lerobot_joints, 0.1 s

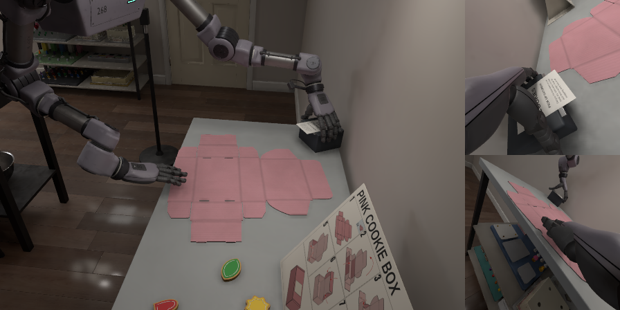R joints -41 -9 117 42 -53 -75, 204 -113 794, 14 15 -98, 65 73 21, 30, tips 56 104 75, 30 143 97, 5 154 102, -20 142 102, -44 122 85. L joints 33 18 52 47 -68 -64, 594 358 853, 0 0 -100, -70 72 0, 96, tips 16 37 107, 28 -122 114, 5 -121 116, -18 -121 112, -43 -115 94. Torso joints 647. Base. Camera 745 -813 1506, -31 77 -56, 92 39 2
{"right_j1.pos": -40.6, "right_j2.pos": -8.5, "right_j3.pos": 117.1, "right_j4.pos": 41.8, "right_j5.pos": -52.7, "right_j6.pos": -74.5, "right_grip.pos": 31, "right_thumb_x.pos": 55.8, "right_thumb_y.pos": 103.6, "right_thumb_z.pos": 74.7, "right_index_x.pos": 30.2, "right_index_y.pos": 142.7, "right_index_z.pos": 97.5, "right_middle_x.pos": 5.0, "right_middle_y.pos": 154.2, "right_middle_z.pos": 101.6, "right_ring_x.pos": -19.7, "right_ring_y.pos": 141.5, "right_ring_z.pos": 101.6, "right_little_x.pos": -44.2, "right_little_y.pos": 121.5, "right_little_z.pos": 85.2, "left_j1.pos": 33.1, "left_j2.pos": 17.6, "left_j3.pos": 51.9, "left_j4.pos": 47.4, "left_j5.pos": -67.8, "left_j6.pos": -64.2, "left_grip.pos": 100, "left_thumb_x.pos": 15.5, "left_thumb_y.pos": 37.4, "left_thumb_z.pos": 106.8, "left_index_x.pos": 27.8, "left_index_y.pos": -121.8, "left_index_z.pos": 113.9, "left_middle_x.pos": 5.0, "left_middle_y.pos": -120.8, "left_middle_z.pos": 116.3, "left_ring_x.pos": -17.7, "left_ring_y.pos": -121.1, "left_ring_z.pos": 112.2, "left_little_x.pos": -42.5, "left_little_y.pos": -114.6, "left_little_z.pos": 93.8, "t1.pos": 646.7, "forward.pos": 0.0, "left.pos": 0.0, "turn_left.pos": 0.0}

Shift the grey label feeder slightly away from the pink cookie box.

{"right_j1.pos": -40.7, "right_j2.pos": -8.5, "right_j3.pos": 117.1, "right_j4.pos": 41.8, "right_j5.pos": -52.7, "right_j6.pos": -74.5, "right_grip.pos": 31, "right_thumb_x.pos": 56.1, "right_thumb_y.pos": 104.0, "right_thumb_z.pos": 75.0, "right_index_x.pos": 30.1, "right_index_y.pos": 142.7, "right_index_z.pos": 97.7, "right_middle_x.pos": 5.0, "right_middle_y.pos": 155.6, "right_middle_z.pos": 100.3, "right_ring_x.pos": -19.6, "right_ring_y.pos": 144.5, "right_ring_z.pos": 97.7, "right_little_x.pos": -44.0, "right_little_y.pos": 121.6, "right_little_z.pos": 85.1, "left_j1.pos": 32.9, "left_j2.pos": 17.6, "left_j3.pos": 52.1, "left_j4.pos": 47.5, "left_j5.pos": -67.8, "left_j6.pos": -64.2, "left_grip.pos": 100, "left_thumb_x.pos": 15.5, "left_thumb_y.pos": 37.4, "left_thumb_z.pos": 106.4, "left_index_x.pos": 27.3, "left_index_y.pos": -120.9, "left_index_z.pos": 114.9, "left_middle_x.pos": 5.0, "left_middle_y.pos": -109.8, "left_middle_z.pos": 123.8, "left_ring_x.pos": -16.7, "left_ring_y.pos": -110.1, "left_ring_z.pos": 119.7, "left_little_x.pos": -41.6, "left_little_y.pos": -110.3, "left_little_z.pos": 97.1, "t1.pos": 646.7, "forward.pos": 0.0, "left.pos": 0.0, "turn_left.pos": 0.0}
